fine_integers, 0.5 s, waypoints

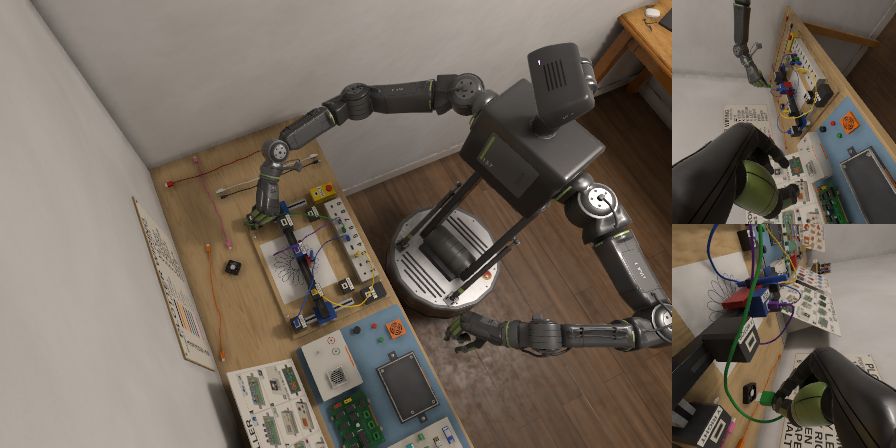R 689 -378 128, 68 -11 -72, 26 96 10, 0, tips 15 42 125, 16 52 126, 7 45 64, -10 42 58, -22 41 53. L 517 248 246, 67 0 -74, 0 100 0, 11, tips 15 -28 124, 15 -66 126, 6 -43 74, -10 -40 66, -21 -39 59. Base. Camera 881 167 1424, -27 -28 -92, -77 64 3
68898,-37791,12786,3623,23511,-8,0,1501,4158,12463,1645,5239,12567,660,4467,6439,-1045,4244,5766,-2164,4139,5252,51714,24770,24564,-10,24112,-62,1124,1494,-2843,12398,1519,-6585,12551,615,-4349,7399,-976,-4009,6595,-2141,-3899,5936,0,0,0

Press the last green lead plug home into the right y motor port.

68889,-38043,10166,3644,23442,15,0,1596,4999,12178,1779,4408,12278,658,4466,6583,-1068,4263,5733,-2077,4040,5344,51650,24809,24579,-134,24017,-64,1154,1493,-2853,12398,1493,-6595,12552,608,-4362,7422,-978,-4013,6610,-2076,-3954,5867,62,-14,0
